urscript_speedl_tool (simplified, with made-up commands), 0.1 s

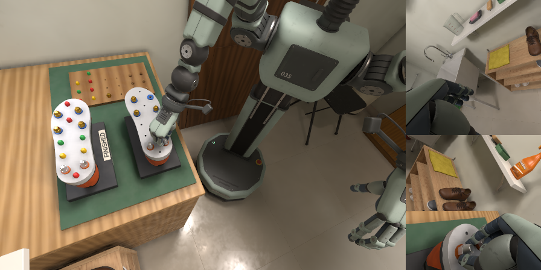R -34 548 309, 1 100 -1, -57 0 -82, 2, tips 11 29 104, 14 51 105, 6 37 60, -8 34 53. L 347 357 77, 0 100 0, 38 0 92, 81, tips 13 10 103, 18 -89 104, 3 -89 105, -11 -90 102. Base. Camera 737, 13 84 52, 99 -15 0

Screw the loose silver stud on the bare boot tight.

right: speedl(in_tool([0.009, -0.001, -0.003, -0.03, -0.05, 0.89]), a=5)
right: rq_move(255)
right: set_thumb([0.000, 0.000, 0.000])
right: set_index([0.000, 0.000, 0.000])
right: set_middle([0.000, 0.000, -0.010])
right: set_ring([0.000, 0.000, 0.000])
left: speedl(in_tool([-0.014, -0.002, 0.003, 0.00, 0.00, 0.00]), a=5)
left: rq_move(0)
left: set_thumb([0.000, 0.000, 0.000])
left: set_index([0.000, 0.000, 0.000])
left: set_middle([0.000, 0.000, 0.000])
left: set_ring([0.000, 0.000, 0.000])
set_base([0.000, 0.000, 0.00])
